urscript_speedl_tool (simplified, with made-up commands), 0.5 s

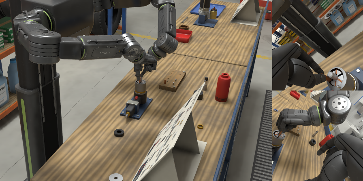R 58 672 1338, 7 99 16, 66 -16 74, 38, tips 12 4 105, 12 73 105, 5 37 62, -8 34 55, -18 33 50. L 47 765 1512, -7 100 1, 96 7 -28, 0, tips 13 -33 104, 14 -45 106, 5 -37 56, -8 -34 50, -18 -34 46. Base. Camera 920, 2 49 87, 100 -4 0

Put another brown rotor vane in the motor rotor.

right: speedl(in_tool([0.000, 0.000, 0.000, 0.00, 0.00, 0.00]), a=5)
right: rq_move(135)
right: set_thumb([0.000, 0.000, 0.000])
right: set_index([0.000, 0.000, 0.000])
right: set_middle([0.000, 0.000, 0.000])
right: set_ring([0.000, 0.000, 0.000])
right: set_little([0.000, 0.000, 0.000])
left: speedl(in_tool([0.001, -0.001, 0.010, 0.00, 0.00, 0.00]), a=5)
left: rq_move(255)
left: set_thumb([0.000, 0.000, 0.000])
left: set_index([0.000, 0.000, 0.000])
left: set_middle([0.000, 0.000, 0.000])
left: set_ring([0.000, 0.000, 0.000])
left: set_little([0.000, 0.000, 0.000])
set_base([0.000, 0.000, 0.000])
